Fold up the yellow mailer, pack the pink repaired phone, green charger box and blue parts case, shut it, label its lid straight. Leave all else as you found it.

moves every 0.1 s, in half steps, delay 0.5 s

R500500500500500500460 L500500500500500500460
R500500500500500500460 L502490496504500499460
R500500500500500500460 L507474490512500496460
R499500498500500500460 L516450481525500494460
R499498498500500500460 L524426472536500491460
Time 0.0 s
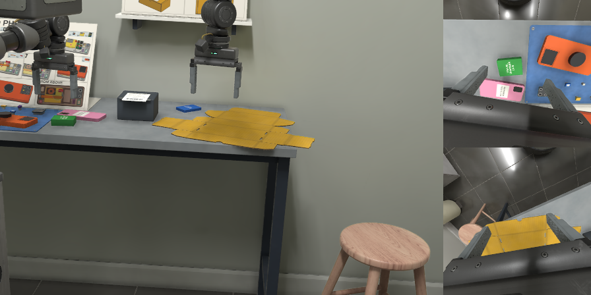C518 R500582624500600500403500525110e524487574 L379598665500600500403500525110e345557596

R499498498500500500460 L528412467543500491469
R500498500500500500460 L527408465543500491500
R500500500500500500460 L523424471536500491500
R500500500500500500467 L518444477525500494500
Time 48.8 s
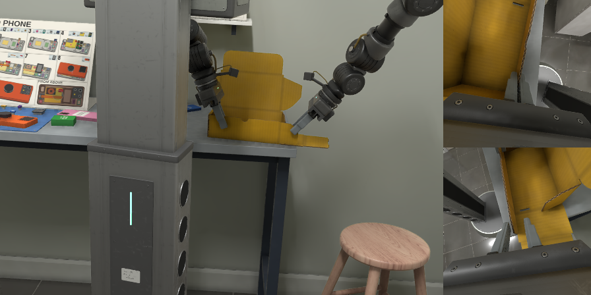C518 R559611645437577511516500599028e623504605 L509612650541591493484500401003e431527690

R443498487
R457498479
R476500481
R492496493
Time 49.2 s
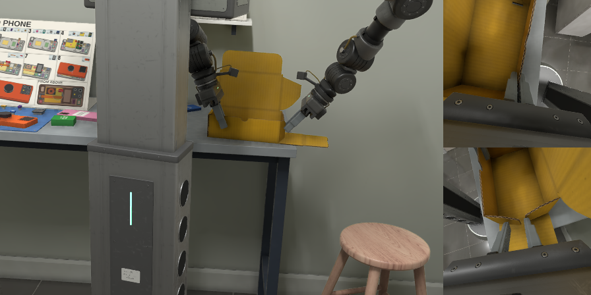C518 R554612656436577510516500599027e618507614 L509612650541591494485500401003e431527690

R510476497501500504500
R526454498500500510500
R555434494502500516500
R582430489503500520500
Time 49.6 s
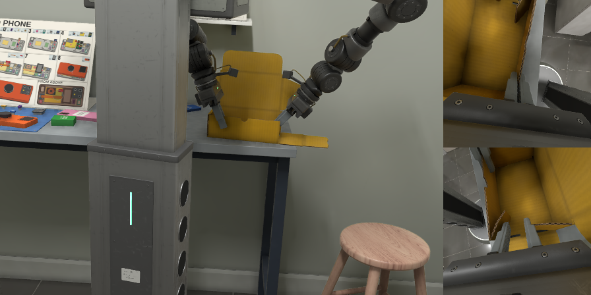C518 R544611654437577510516500599027e617510617 L508612650541591493484500401003e431527690

R610446488503500520500
R623470488503500518500e521468454
R630486488503500518500
R627498490503500518500 L498500501500500497500
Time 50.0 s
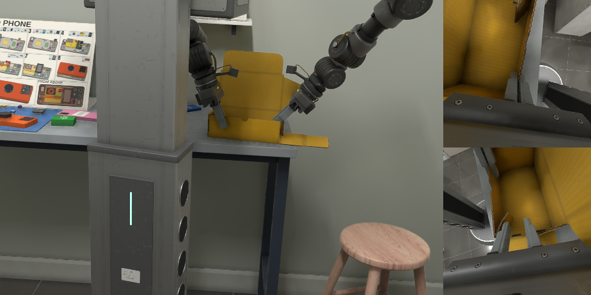C518 R549604653433573511516500599028e620505611 L509612650541591493484500401003e431527690

R618522487502500519500 L497498500502500493500
R600546488502500516500 L496494498505500486500
R572552489501500512500 L493492498508500477500
R545544494500500507500 L490488497510498473500
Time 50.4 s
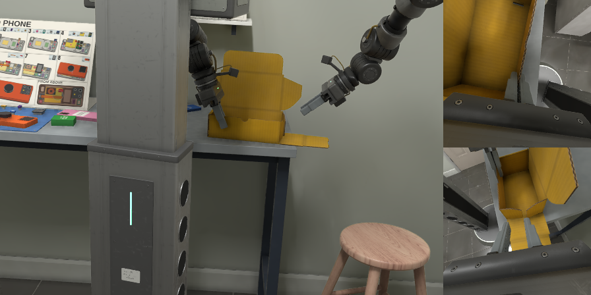C518 R568596651425565513516500599028e625499602 L509612650541591493484500401003e431527690

R518524497501500504500 L489490498508498477500
L490492497505498484500
L496494498503500490500
hold
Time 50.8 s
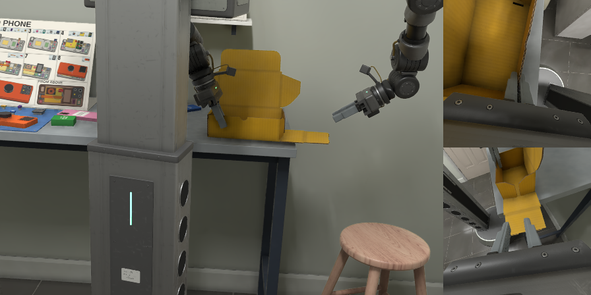C518 R591601648418555514517500599028e624503602 L508611650546588495484503401003e428528690

hold
hold
R496502501
R478512501502500509500
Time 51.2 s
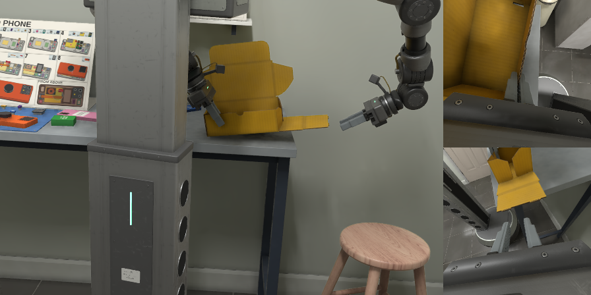C518 R594605648416553514517500599028e621510605 L506609650558581500486510401003e417532689

R454524505503500518500
R424530509503500520500
R404526514503500520500
R392518515503500518500
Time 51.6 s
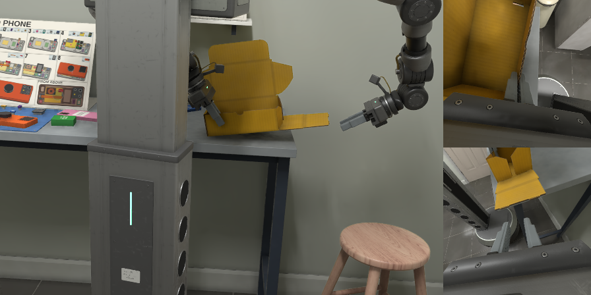C518 R595606648416553514517500599028e621510605 L507609650559581500486510402003e416533689

R396508515502500513500 L500500500
R421482511 L502502499502500503500
R446464508501500504500 L504504499502500509500
R456464508 L507506500499500518500
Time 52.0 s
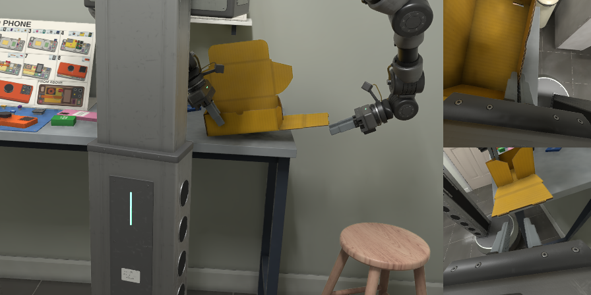C518 R585610649411544515517500599028e617517606 L507609650559581500486510402003e416533689

R447476509500500503500 L511508502494502522500
R443474510502500509500 L512508503491502524500
R454462509502500516500 L506512505488502521500
R478436504502500516500 L504506505491500514500
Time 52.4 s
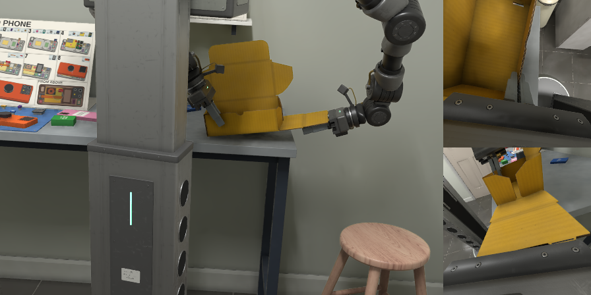C518 R566610652408536515516500599028e615523606 L507609650558582500486510402003e417533689

R493418500502500513500
R484436502503500510500 L499502498
R464472505502500509500 L499502498
R446508508500500510500
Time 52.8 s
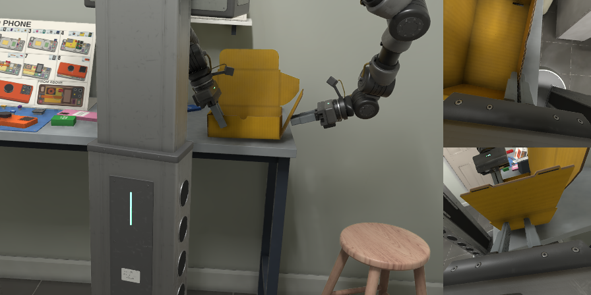C518 R557604654407533516517500599028e616520605 L508611650546589496484504401003e426530690

R441526511502500509500
R437534509500500507500
R436534510501500504500
R430530510500500500500
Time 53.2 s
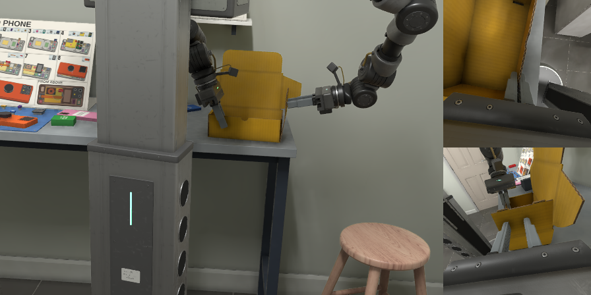C518 R553591654404524516516500599028e619515601 L509611650542591494484500401003e430528690

R434530509498500491500
R456536508495500474500
R481548504493500458500
R503552500491500444500
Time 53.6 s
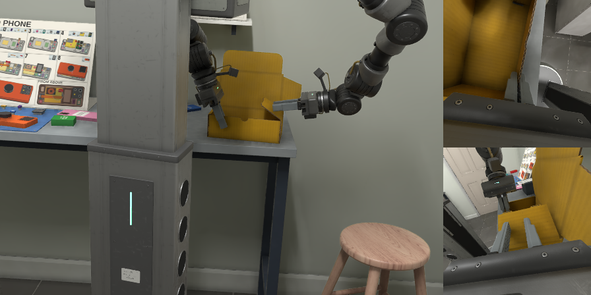C518 R542596656403519516516500599028e615522604 L509612650541591494484500401003e431528690

R515548496492500439500
R522540496492500439500
R526538495491500442500
R529532496491500442500
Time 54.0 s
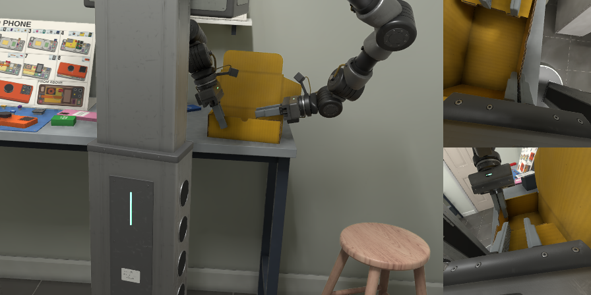C518 R531602658405529515516501599028e611527609 L509612650541591494484500401003e431528690

R532528496490500440500e490470550
R530520497492500446500e485472554
R526516498493500453500e479480553 L498500501500500500500
R520512497495500459500
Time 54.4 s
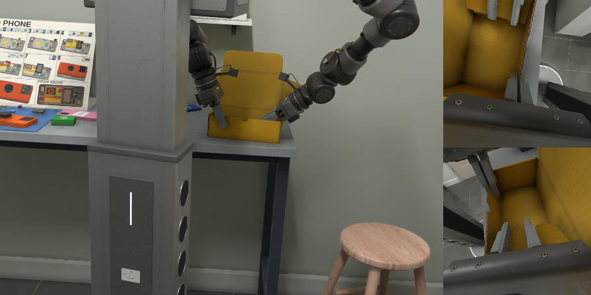C518 R534611658424563513516500599028e613520614 L509612650541591494484500401003e431528690

R518510497494500462500
R515508496493500463500
R513506498493500463500
R518506497494498462500
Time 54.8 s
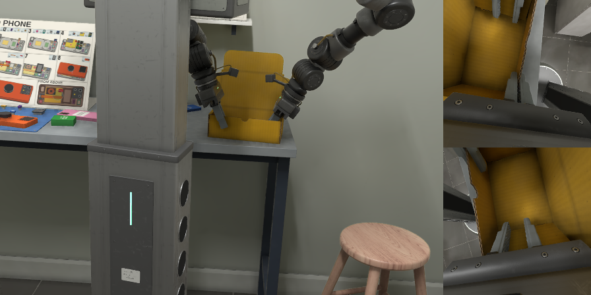C518 R539616657452587508516500599028e611515622 L509612650542591494484500401003e431528690

R529504496495498459500
R540502493495500464500
R548500491495500469500
R550502490495500476500
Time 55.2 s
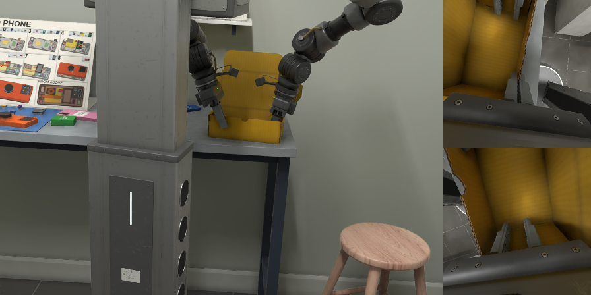C518 R542618656476597504517500599028e606513632 L509612650542591493484500401003e431528690

R546502491497498482500
R530502493499498488500
R525504494498498491500
hold
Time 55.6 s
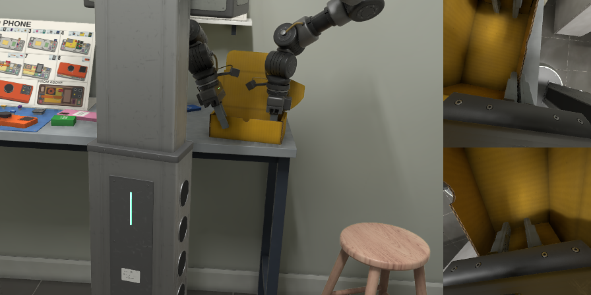C518 R546618656498600501517499599028e597513643 L510612650542590493483500402003e431528689

hold
R503504498498498497500
R487498500498498501500
R477482502501498512500
